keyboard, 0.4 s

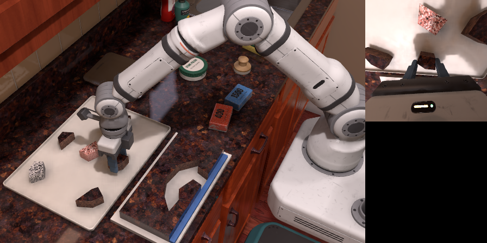R -155 959 786, 0 100 0, 31 0 95, 46. Camera 996, 1 71 70, 100 -2 0

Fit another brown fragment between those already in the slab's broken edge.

> d12 r46 s3 e5 x10
